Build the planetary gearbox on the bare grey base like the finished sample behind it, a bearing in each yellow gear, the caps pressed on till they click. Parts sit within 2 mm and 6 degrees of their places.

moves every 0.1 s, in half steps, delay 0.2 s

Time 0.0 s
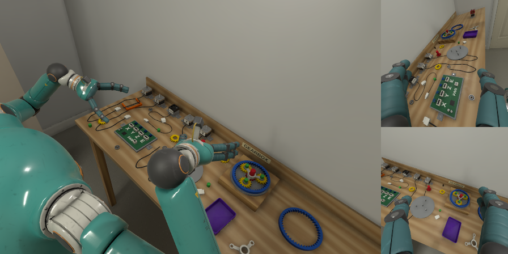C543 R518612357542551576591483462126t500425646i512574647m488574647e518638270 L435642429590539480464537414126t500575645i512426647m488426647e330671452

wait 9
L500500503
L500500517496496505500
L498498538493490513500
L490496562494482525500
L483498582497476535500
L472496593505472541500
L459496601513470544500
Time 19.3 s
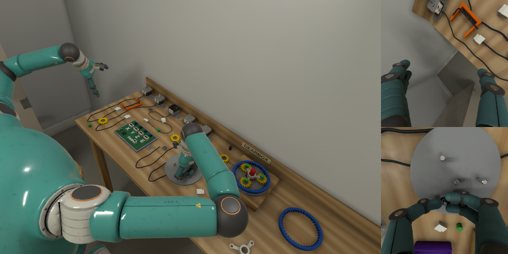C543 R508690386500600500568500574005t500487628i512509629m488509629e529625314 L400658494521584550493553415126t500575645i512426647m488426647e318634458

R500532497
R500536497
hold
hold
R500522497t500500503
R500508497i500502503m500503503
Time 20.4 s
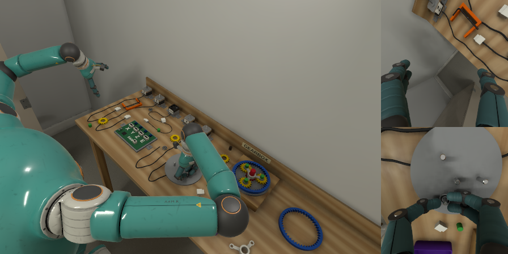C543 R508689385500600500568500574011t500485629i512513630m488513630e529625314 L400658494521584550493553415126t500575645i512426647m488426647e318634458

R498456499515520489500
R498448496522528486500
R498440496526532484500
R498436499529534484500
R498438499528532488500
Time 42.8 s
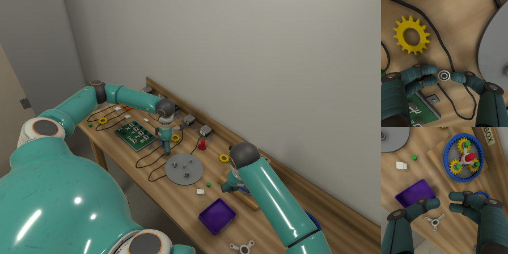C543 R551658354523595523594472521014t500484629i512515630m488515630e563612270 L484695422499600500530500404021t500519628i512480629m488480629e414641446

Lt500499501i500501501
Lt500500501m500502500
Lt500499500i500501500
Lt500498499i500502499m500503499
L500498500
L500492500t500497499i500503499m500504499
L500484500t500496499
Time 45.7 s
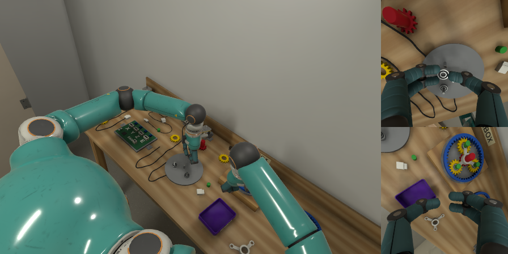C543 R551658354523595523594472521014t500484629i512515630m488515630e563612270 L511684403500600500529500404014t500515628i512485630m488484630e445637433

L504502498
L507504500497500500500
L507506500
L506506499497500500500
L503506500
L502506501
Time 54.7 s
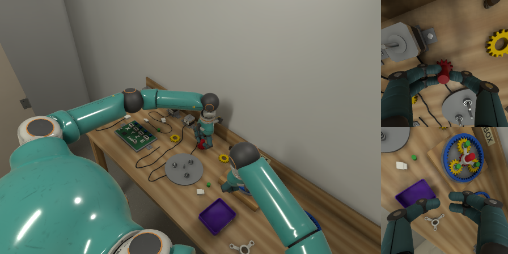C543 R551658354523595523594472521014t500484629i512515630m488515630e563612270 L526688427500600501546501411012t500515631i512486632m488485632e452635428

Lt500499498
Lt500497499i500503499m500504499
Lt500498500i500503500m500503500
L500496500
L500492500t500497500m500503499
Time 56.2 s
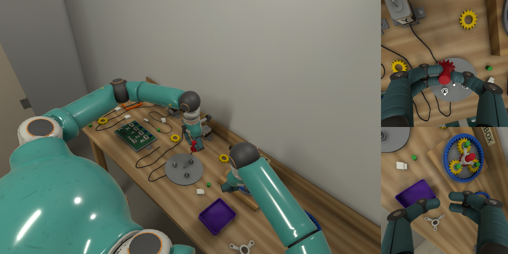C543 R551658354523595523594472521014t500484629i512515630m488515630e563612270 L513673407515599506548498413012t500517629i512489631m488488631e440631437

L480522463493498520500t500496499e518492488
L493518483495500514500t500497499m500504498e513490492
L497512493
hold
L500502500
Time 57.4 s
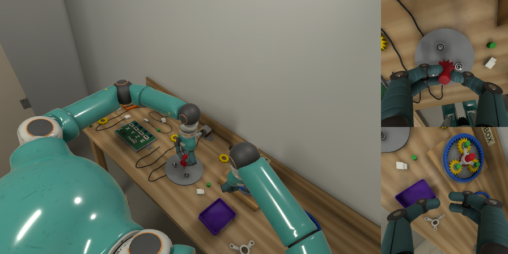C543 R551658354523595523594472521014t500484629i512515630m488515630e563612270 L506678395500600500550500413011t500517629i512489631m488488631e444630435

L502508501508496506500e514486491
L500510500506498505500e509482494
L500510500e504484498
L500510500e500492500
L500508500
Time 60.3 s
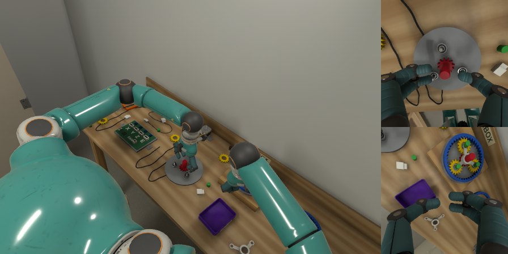C543 R551658354523595523594472521014t500484629i512515630m488515630e563612270 L506682396495600506552508415047t500533631i512469632m488469632e446628433

L481464558509526470500
L474478577513530468500
L471490588519532470500
L473498592522532476500
L475508593513532499500
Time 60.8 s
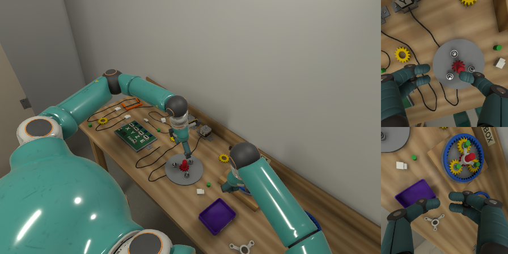C543 R551658354523595523594472521014t500484629i512515630m488515630e563612270 L503672407517598512537505407050t500534631i512467632m488467632e431623441

L478520592501532523500
L483540582491530533500
L488556565487530535500
L494556540486526529500
L496550519489518522500
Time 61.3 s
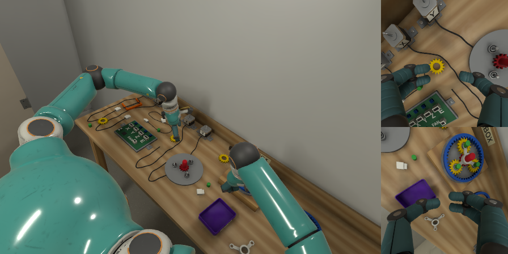C543 R551658354523595523594472521014t500484629i512515630m488515630e563612270 L496676432517598511508510401050t500534631i512467632m488467632e415624446

L498534506493512513500
L500520500495508506500
L500508500
hold
hold
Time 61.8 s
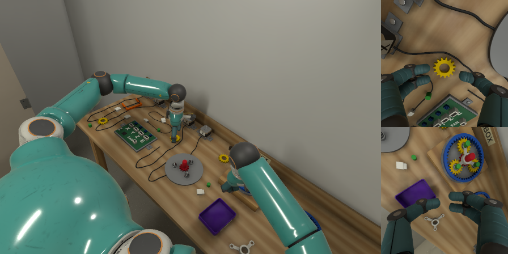C543 R551658354523595523594472521014t500484629i512515630m488515630e563612270 L495688437500600500490500400050t500534631i512467632m488467632e420629445

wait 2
L500506500
L500512500
L500518500
L500520500
L500520500
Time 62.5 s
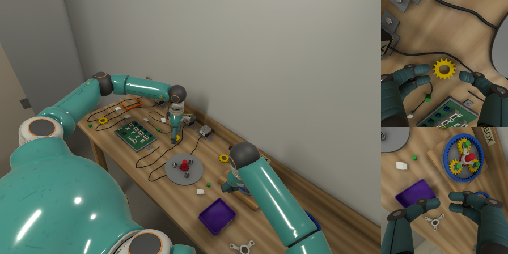C543 R551658354523595523594472521014t500484629i512515630m488515630e563612270 L495689437500600500490500400050t500534631i512467632m488467632e420630445

L502516501
L500510503
L499506502
L498504499
hold
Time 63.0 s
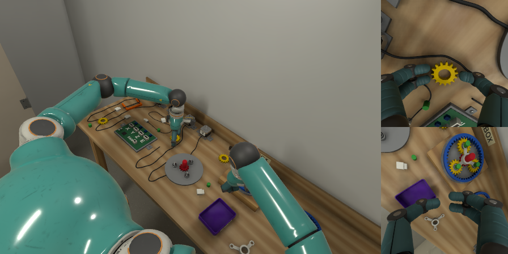C543 R551658354523595523594472521014t500484629i512515630m488515630e563612270 L495694437500600500490500400050t500534631i512467632m488467632e420632445

L500502500499500502500
hold
hold
Lt500496499i500504499m500504499
Lt500495499i500505499m500505499
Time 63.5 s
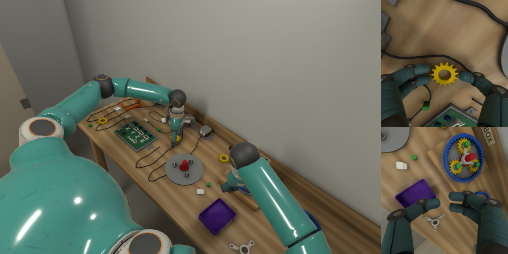C543 R551658354523595523594472521014t500484629i512515630m488515630e563612270 L495694437500600500490500400050t500534631i512467632m488467632e421633445

L501500498
Lt500502500m500505499
Lt500501500i500502499m500501499
Lt500497500i500503499m500503499
Lt500493498i500504498m500503498
Lm500504499
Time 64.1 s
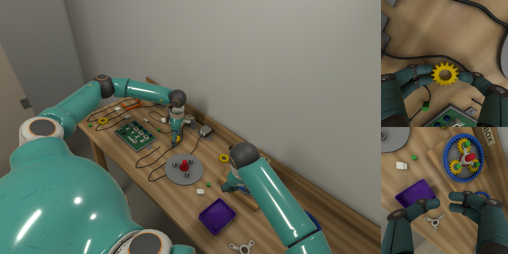C543 R551658354523595523594472521014t500484629i512515630m488515630e563612270 L495694437500600500490500400044t500533630i512471631m488472631e421633445

Lt500492497i500507499m500506499
hold
Lm500506499
L500496500
L500490500i500506498
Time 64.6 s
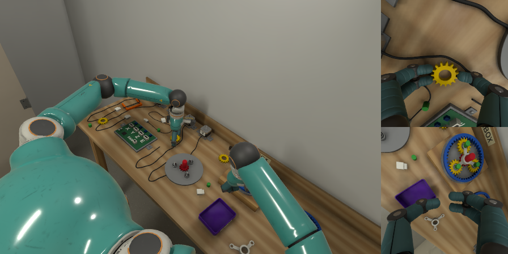C543 R551658354523595523594472521014t500484629i512515630m488515630e563612270 L495694437500600500490500400041t500531630i512473631m488472630e421633445

L500484500
L500478497502500497500
L500460480509496487500
L499448457515492476500e470468508
L500456421515488472500
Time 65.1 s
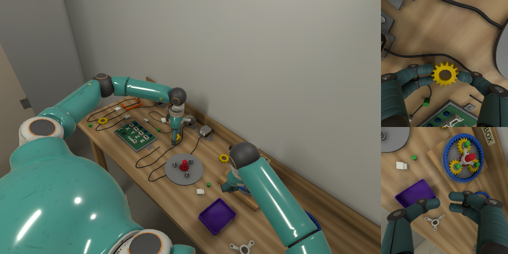C543 R551658354523595523594472521014t500484629i512515630m488515630e563612270 L495691437501600500490500400041t500531630i512473631m488472631e420631445

L500474394510486473500
L504490382496486492500
L506500386484486516500
L506506406481488526500
L505510432487492525500
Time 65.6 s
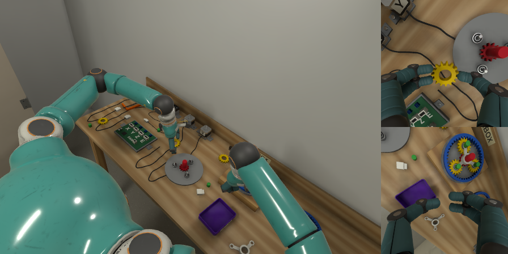C543 R551658354523595523594472521014t500484629i512515630m488515630e563612270 L495682415519598510502510401041t500531630i512473631m488472631e419627445

L502512457492494519500
L502512477496496509500
L503508490498498503500
L500504497499500502500
L500502500
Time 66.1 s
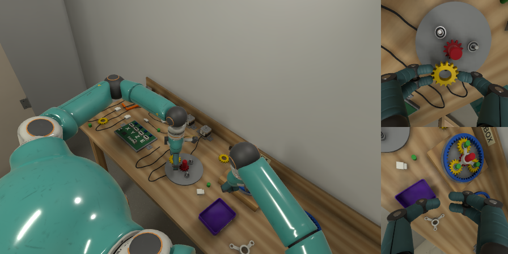C543 R551658354523595523594472521014t500484629i512515630m488515630e563612270 L496684398501600501509501400041t500531630i512473631m488472631e434629440

hold
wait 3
L500502500
L500506500497500500500
L499510502496502499500
L500512503
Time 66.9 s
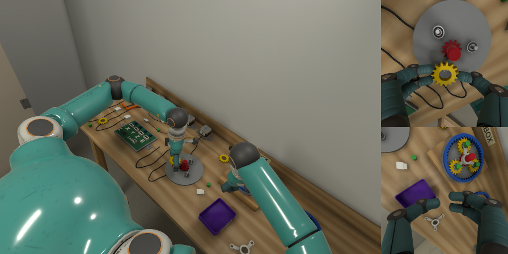C543 R551658354523595523594472521014t500484629i512515630m488515630e563612270 L496685398500600500509500400041t500531630i512473631m488472631e435630440

L500512503497500498500
L500512500
L500510500
L500510500
L500510500
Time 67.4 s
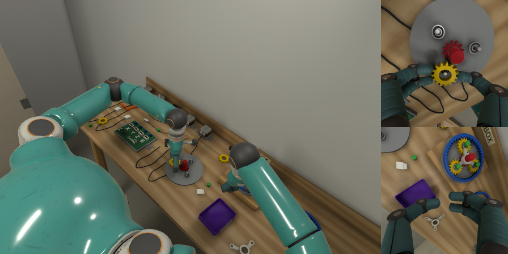C543 R551658354523595523594472521014t500484629i512515630m488515630e563612270 L496688398501600497509497400041t500531630i512473631m488472631e433632440

L500512500
L500512500
L500510500
L500510500
L500508500
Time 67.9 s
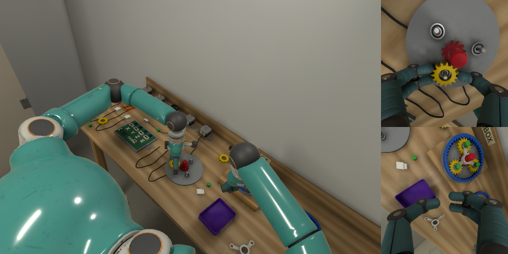C543 R551658354523595523594472521014t500484629i512515630m488515630e563612270 L496691398501600497509497400041t500531630i512473631m488472631e433634440

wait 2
Lt500496498i500503499m500503500
L500500500t500500501i500501500m500501500
Lt500502500i500499500m500498500
L500498500t500503500i500497500m500497500
Lt500504501i500496500m500496501
L500496500i500496500m500496501
L500490500t500501501i500497501
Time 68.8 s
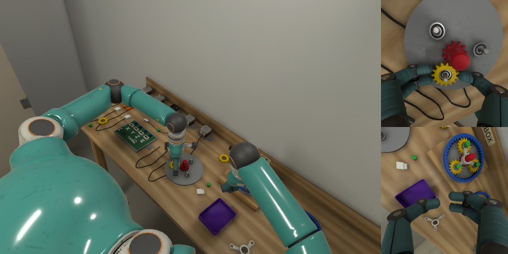C543 R551658354523595523594472521014t500484629i512515630m488515630e563612270 L496692398501600497509497400045t500533631i512471631m488471631e433634440

L500480500t500499500i500498501
L500470500
L499462502501500498500
L491448506506500485500
L476436512513500472500
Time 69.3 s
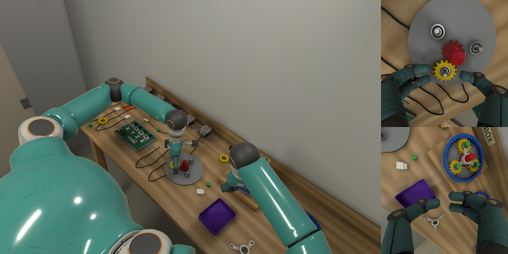C543 R551658354523595523594472521014t500484629i512515630m488515630e563612270 L496688398501600497509497400051t500535631i512467632m488467632e433632440

L449432530516500467500
L423436548517498473500e386452529
L408452559513498492500e382454521
L403468563506498509500
L402478568499498519500
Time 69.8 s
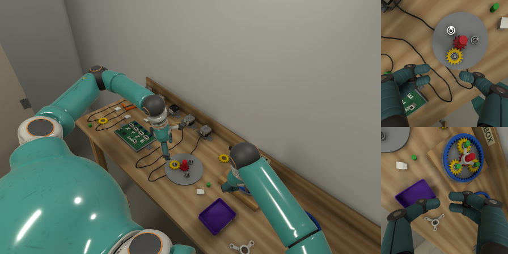C543 R551658354523595523594472521014t500484629i512515630m488515630e563611270 L486671405523597509510507401050t500535631i512467632m488467632e415622446

L401484569495500521500
L400490571494500518500
L398496570495498514500
L398500570497498510500
L398502570501498506500
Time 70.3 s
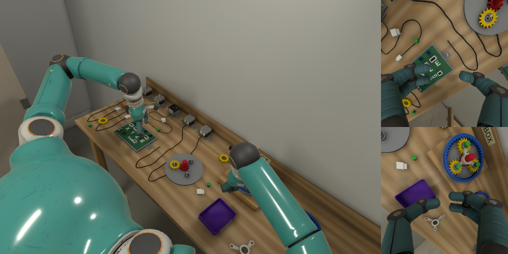C543 R551658354523595523594472521014t500484629i512515630m488515630e563611270 L459665423510599509509508401050t500535631i512467632m488467632e384615445

L398508570505498504500
L399514568509500504500
L401520566512500504500
L402528565510498503500e434466428
L407546564499498504500
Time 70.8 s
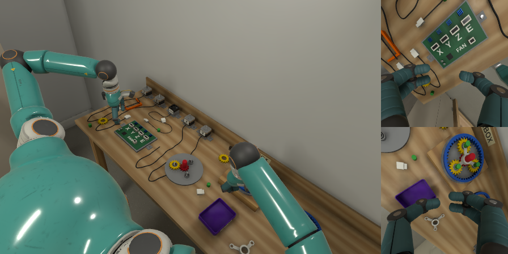C543 R551658354523595523594472521014t500484629i512515630m488515630e563611270 L431667442505599511510510401050t500535631i512467632m488467632e353606430

L418560559491500506500
L444566541484500506500
L469562522482500504500
L487546511486500502500
L496526505492500501500
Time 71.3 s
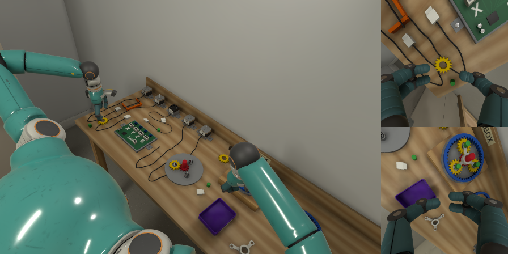C543 R551658354523595523594472521014t500484629i512515630m488515630e563612270 L408680457501600507511507401050t500535631i512467632m488467632e344601419

L500510500
hold
hold
hold
hold
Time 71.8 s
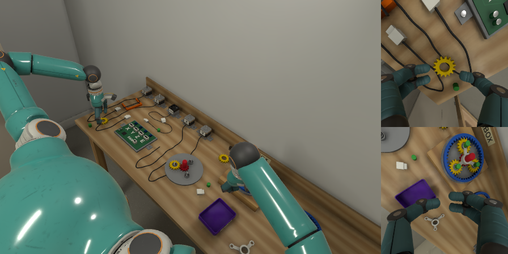C543 R551658354523595523594472521014t500484629i512515630m488515630e563612270 L406687458500600500510500401050t500535631i512467632m488467632e346603422

L501508498500496500500
L501516498500494500500
L500522500500494500500
L502522501501496498500
L502522501
L501520498500498500500
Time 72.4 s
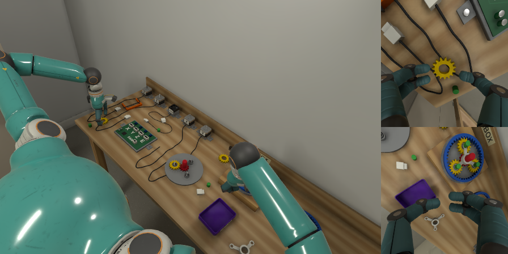C543 R551658354523595523594472521014t500484629i512515630m488515630e563612270 L406690458500600500514500401050t500535631i512467632m488467632e346603423

L500514500
L500508500
hold
Lt500499500
hold
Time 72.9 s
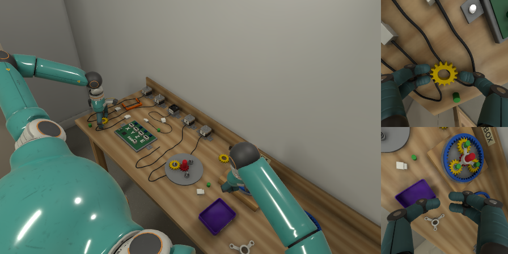C543 R551658354523595523594472521014t500484629i512515630m488515630e563612270 L406694458500600500515500401050t500534631i512467632m488467632e347604424

hold
Lt500495499i500505499m500505499
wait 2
Lt500502501i500501500m500501500
Lt500499500i500502499m500502499
Lt500497499i500505498m500504498
Lt500494498i500506498m500505498
L502500501
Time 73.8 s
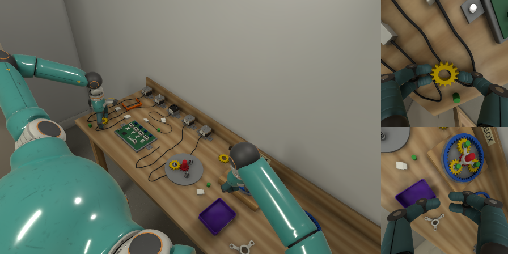C543 R551658354523595523594472521014t500484629i512515630m488515630e563612270 L406694458500600500515500401044t500532630i512470631m488470631e347604424

Lt500493497i500506499m500506499
hold
L500498500
L500494500
L500490500
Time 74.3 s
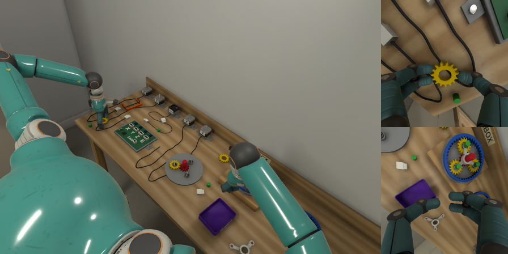C543 R551658354523595523594472521014t500484629i512515630m488515630e563612270 L406694458500600500515500401042t500531630i512472631m488472630e347605425

L500486500
L501476498503500500500
L505452496510500500500
L513430489518502498500
L534416477522502496500
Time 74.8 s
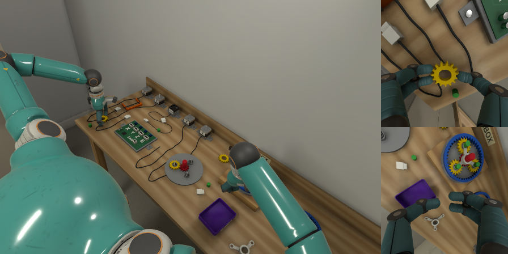C543 R551658354523595523594472521014t500484629i512515630m488515630e563612270 L407689458500600502515502401042t500531630i512472631m488472630e346603423

L559416466521502495500
L579430458512502494500
L591446452503502492500
L599462448497502493500
L602472448494502495500e578536573
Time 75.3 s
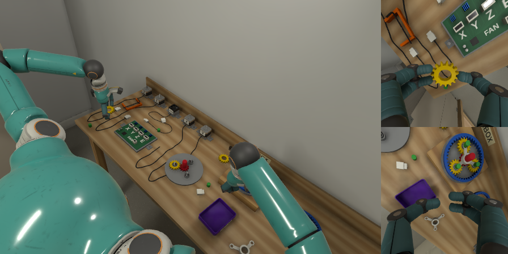C543 R551658354523595523594472521014t500484629i512515630m488515630e563612270 L421669450505598518514517403042t500531630i512472631m488472630e345601421

L603480446495502494500e593534569
L606484445499502492500e602528561
L602494443500502490500e603530552
L603494446504502488500e603524542
L603500446506502482500
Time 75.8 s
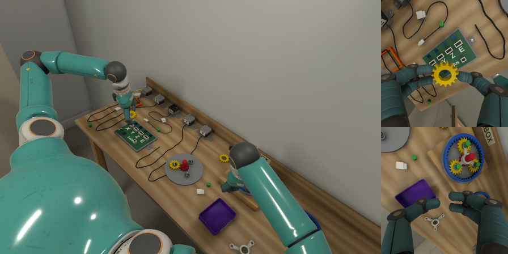C543 R551658354523595523594472521014t500484629i512515630m488515630e563612270 L450662436511598516513514402042t500531630i512472631m488472630e367610439

L601504445506502477500
L602508443506504475500
L601512445507504473500
L600518446505504472500
L600522446501504474500
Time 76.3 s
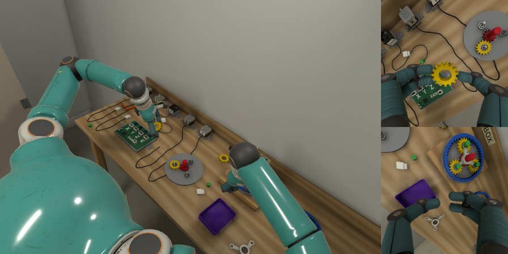C543 R551658354523595523594472521014t500484629i512515630m488515630e563612270 L478663421530593520514517402042t500531630i512472631m488472630e395617447

L599530448491504496500e601526486
L595538453480502520500
L584550462478502538500
L567560469479502546500
L541556480484502540500
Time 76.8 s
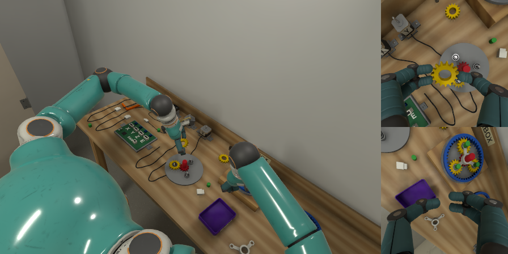C543 R551658354523595523594472521014t500484629i512515630m488515630e563612270 L505671407531594513512509401042t500531630i512472631m488472630e424624444

L521546491489500529500
L508534499493500520500
L504522501496500512500
L502512501
hold
